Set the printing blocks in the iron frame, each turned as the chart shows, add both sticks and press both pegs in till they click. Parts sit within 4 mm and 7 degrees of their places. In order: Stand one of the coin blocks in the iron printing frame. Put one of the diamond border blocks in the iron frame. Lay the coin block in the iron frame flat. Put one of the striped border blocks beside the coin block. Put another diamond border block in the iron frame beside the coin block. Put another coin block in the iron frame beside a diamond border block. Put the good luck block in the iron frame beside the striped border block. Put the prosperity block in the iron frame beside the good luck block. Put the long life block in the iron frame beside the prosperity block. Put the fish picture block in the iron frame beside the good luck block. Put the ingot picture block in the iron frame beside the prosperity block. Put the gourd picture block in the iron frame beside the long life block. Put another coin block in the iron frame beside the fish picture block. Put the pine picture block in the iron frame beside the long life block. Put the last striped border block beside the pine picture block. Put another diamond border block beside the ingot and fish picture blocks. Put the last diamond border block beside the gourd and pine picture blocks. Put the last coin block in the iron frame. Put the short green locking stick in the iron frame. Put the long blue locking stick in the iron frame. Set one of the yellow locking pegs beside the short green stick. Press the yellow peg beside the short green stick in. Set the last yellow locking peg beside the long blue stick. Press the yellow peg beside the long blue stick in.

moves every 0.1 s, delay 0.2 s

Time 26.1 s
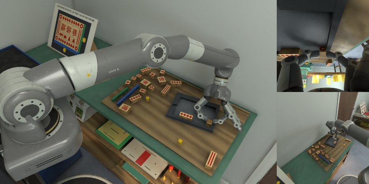C543 R586689403483586453590494456017t500479658i530624657m500519661r470625657e514593398

Rt500502499m500497498r500494505
Ri500492506m500497499r500492506
Ri500492506r500492506
Ri500492506r500492506
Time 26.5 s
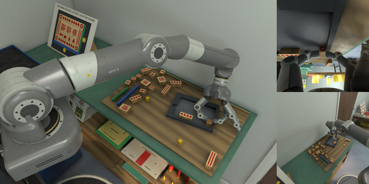C543 R586689403483586453590494456017t500478657i530619662m500518660r470620661e514593398

Ri500492505r500492505
R500500500r500493504
R500496500
R500490500t500502499i500498501r500498502
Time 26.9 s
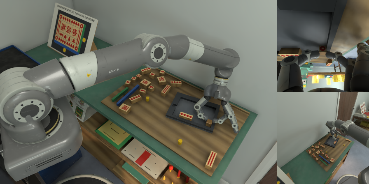C543 R586689403483586453590494456017t500478657i530609669m500518660r470609668e514593398

R500486500r500499501
R500485500501500500500i500501500r500501500
R500487501505500498500i500502499r500502498
R499491503510500495500i500503498r500503498
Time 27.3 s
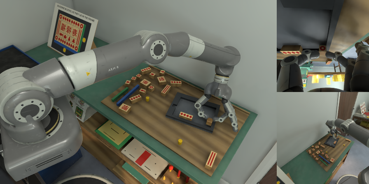C543 R586685403483587453590494456016t500478657i530606670m500518660r470606671e513587398

R497493505515499492500r500503498
R497496506518499490500e493439483
R497498507519499490500
R497499507520498490500
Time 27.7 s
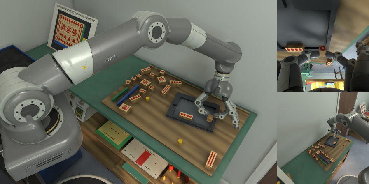C543 R585682405491595469590494456016t500478657i530609668m500518660r470609668e511564394

R496499508522498489500r500499500
R496499508524499488500t500503499i500498501m500497499r500498501
R497500506522499488500i500497502r500497502
R498501505518499490500
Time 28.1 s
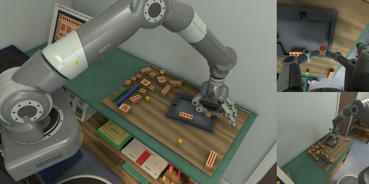C543 R584682409507600499590493457016t500478657i530609668m500518660r470609668e509546381

R499501505517499492500i500498502m500496499r500498502
R499502504516499492500
R499502503516498492500
R498503505516498492500
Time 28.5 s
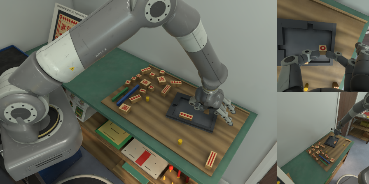C543 R583682413521594526590492456016t500479657i530607670m500518660r470607670e513542362

R499503505516499493500
R499503504516499493500
R499503504516498492500
R499503505516498492500
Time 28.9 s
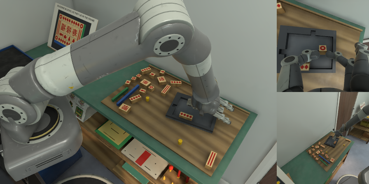C543 R582683415531583546590491456016t500479658i530606671m500518661r470606671e519551335

R500504505517498492500
R500504505517498492500e494571435
R500503503514499493500e491561452
R500503502510500495500
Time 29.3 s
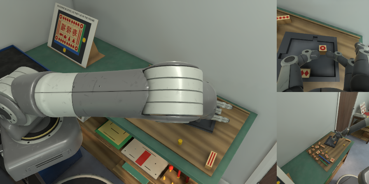C543 R582684418538566565590491457016t500479658i530606671m500518661r470606671e519575307

R500508501
R501512500
R500513500501500500500t500502500i500500499m500497498r500501499
R500511499i500502498r500502498
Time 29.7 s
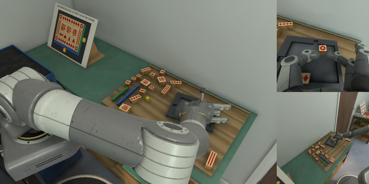C543 R582686419541556572589490456016t500479658i530606671m500518661r470606671e518588300

R500509499501500500500i500503498r500503498
R500507500t500501499
R499504500i500499501m500499500r500500501
R499500499t500499500i500497502m500501500r500497502
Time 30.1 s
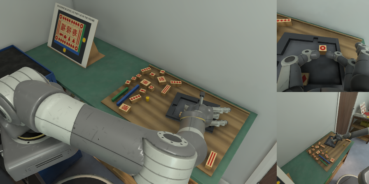C543 R582690419541555572589491456016t500479658i530608669m500518660r470608669e517594298

Rt500498500m500502500r500498501
Rt500496500m500504500r500501499
Rt500495500m500505500r500499500
Rt500495500i500508495m500507500r500505496
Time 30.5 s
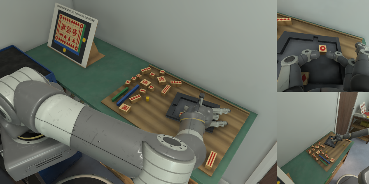C543 R582691419541555572589491456018t500478658i530606671m500519660r470607670e517594298

Ri500513491m500505500r500508495
Ri500514489r500516488
R499497498i500511492
R497492495i500507494
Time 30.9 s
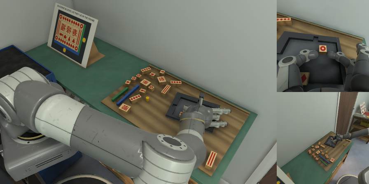C543 R582691419541555572589491456029t500473658i530615665m500526660r470615665e517594298

R496486493r500505496
R497483494i500502498
R498486498497500501500t500501500m500498499
R500493501493500504500t500503499i500497503m500495498r500499501
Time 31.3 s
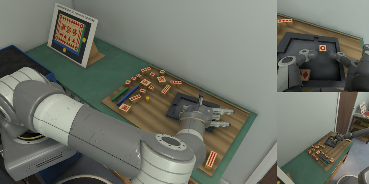C543 R580686417541555572589491456031t500472658i530624658m500526660r470622659e515589296

R501498504490501506500t500501500i500501500m500499500r500501499
R502499504487501507500t500502499i500497503m500497499r500498501
R502499504485501508500t500502500i500501499m500498501r500501499
R503498505484502508500t500501500m500498500r500501499
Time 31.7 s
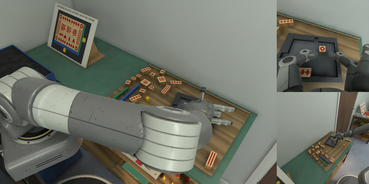C543 R580684417538566565590492456027t500473658i530624658m500523660r470624658e520568311

R503497505484502508500t500502499i500499500m500497499r500500499
R503497505485501508500t500501500i500504497m500499500r500503497
R503498504485501508500t500502499i500502498m500497499r500502498
R503498505484501508500t500500501i500506495m500500501r500506494e486481569
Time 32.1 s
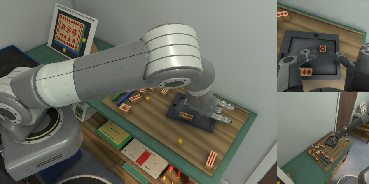C543 R581684419530582548590493456023t500475657i530619662m500521659r470619662e518549342

R503498506483501509500t500501501i500505496m500501501r500505496e486491565
R503499505481501510500e488501561
R504499506480501509500t500501500r500505496e491510555
R503500505480501509500r500504496
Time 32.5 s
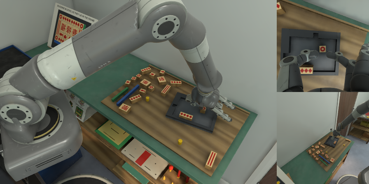C543 R582684420519594528590495456022t500476658i530623658m500520660r470620661e513545368

R502501505483501508500
R502501504488501506500
R501501501492500503500
R500503499
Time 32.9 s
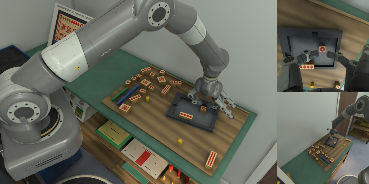C543 R583683422507600503590495456022t500476658i530625657m500521660r470624657e511552384

R500503500
hold
R500501500
hold
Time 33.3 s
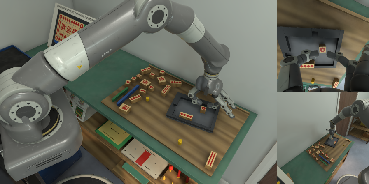C543 R583684422505600498590495456022t500476658i530625657m500521660r470625657e511554386

hold
R500506499500500501500
R501512500500499501500
R501512500
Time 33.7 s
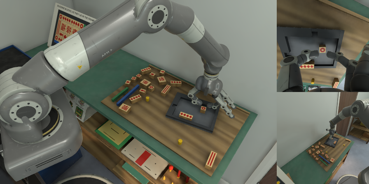C543 R583685422505600498590495456022t500476658i530625657m500521660r470625657e512555386

R500508500t500504500m500496500
R500504500t500505500m500495500
R500502500t500505500m500495500
Rt500499500m500499500
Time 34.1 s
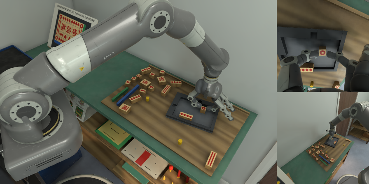C543 R583689422504600498590495457019t500478658i530625657m500519660r470625657e513558386

Rt500501499i500497502m500496498r500497503
Rt500501498i500494505r500493506
Rt500502499i500493506r500493506
Ri500492506r500492506
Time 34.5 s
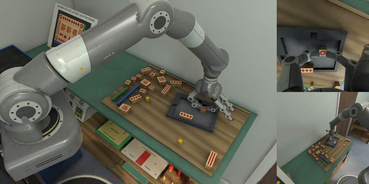C543 R583689422504600498590495457017t500478658i530623659m500518660r470624658e513558386

R500496500i500492506r500492506
R500491500i500493505r500492506
R500484500i500494504r500493505
R500481498
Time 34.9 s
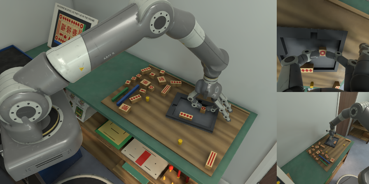C543 R583688422504600498590495457016t500478658i530614666m500518660r470614665e512557386

R500484492
R501489484
R502493472
R501497462500501500500
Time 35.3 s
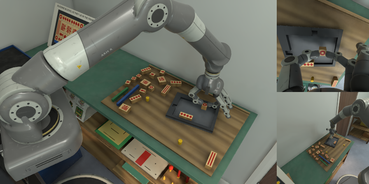C543 R583681420505600498590495457016t500478658i530609669m500518660r470609669e511551384

R500500463
R501502471
R501503481
R500503488
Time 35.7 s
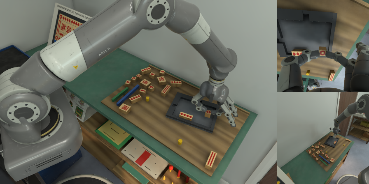C543 R584680405505600498590495457016t500478658i530609669m500518660r470609669e512547376

R500503494
R500503498
R500502500
hold
